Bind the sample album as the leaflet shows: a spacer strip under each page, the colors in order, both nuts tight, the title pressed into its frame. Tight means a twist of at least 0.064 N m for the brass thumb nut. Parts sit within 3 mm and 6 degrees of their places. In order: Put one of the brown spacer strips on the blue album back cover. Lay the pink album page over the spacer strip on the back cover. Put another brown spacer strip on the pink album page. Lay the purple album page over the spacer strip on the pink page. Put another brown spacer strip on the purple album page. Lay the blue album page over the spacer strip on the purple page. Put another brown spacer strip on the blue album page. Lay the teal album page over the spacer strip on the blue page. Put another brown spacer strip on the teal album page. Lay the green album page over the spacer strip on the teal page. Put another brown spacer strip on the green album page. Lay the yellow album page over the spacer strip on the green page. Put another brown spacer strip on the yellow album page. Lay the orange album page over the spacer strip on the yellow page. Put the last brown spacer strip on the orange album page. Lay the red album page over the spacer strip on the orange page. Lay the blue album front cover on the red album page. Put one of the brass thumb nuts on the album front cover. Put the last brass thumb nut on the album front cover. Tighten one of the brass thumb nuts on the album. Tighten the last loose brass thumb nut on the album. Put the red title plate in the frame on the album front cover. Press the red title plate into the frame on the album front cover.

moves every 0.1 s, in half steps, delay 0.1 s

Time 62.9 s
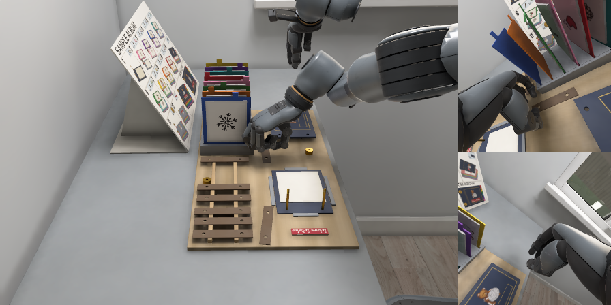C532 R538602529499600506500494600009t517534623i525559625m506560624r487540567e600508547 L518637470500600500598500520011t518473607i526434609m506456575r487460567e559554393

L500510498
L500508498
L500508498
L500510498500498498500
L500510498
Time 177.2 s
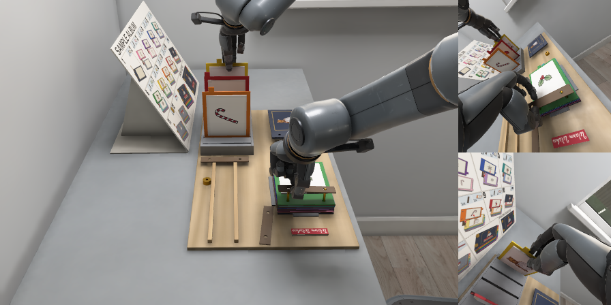C532 R495603528500600507499493600009t517534624i525560625m506559625r487540567e576520524 L527629422495600500520501402006t517470608i525440610m506455564r486457556e571525341

R502506500 L504500502
R502506502 L502502504
R502506502
R500506500t500507500i499493500m500495500 L498502502
L496502500
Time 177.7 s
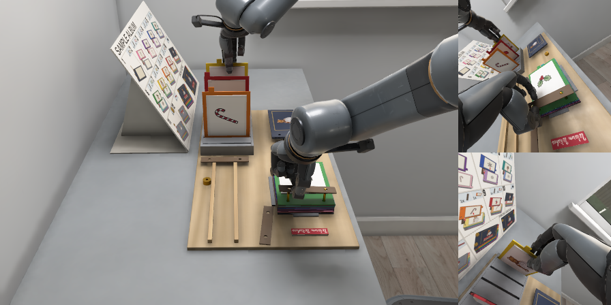C532 R495605528499600507499493600009t517534624i525560625m506559625r487540567e576521524 L527629423495600500520501402006t517470608i525440610m506455564r486457556e571525341

Rt500507500i499492499m500495500
Rt501503499i500496499m500499500 L500502496
Rt501510497i499493498m500497498r500500499
Rt502517493i499490496m500494496r500500497 L502502498
R500500500t503521491i499488495m500491495 L504502498
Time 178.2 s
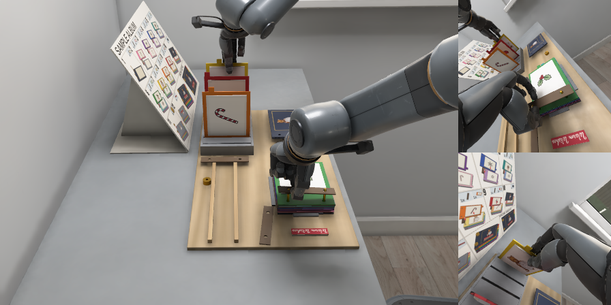C532 R495605528499600507499493600001t516538624i524555626m506556625r487540567e576521524 L527629422495600500520501402006t517470608i525440610m506455564r486457556e571525341

Rr500500497 L504502500
Rt503520492r500500497 L500504500500500498500
Rr500500497 L498506500501500494500e491498513
Rr500500497 L498506500501500492500e491498513
L498508500499500492500e493506509
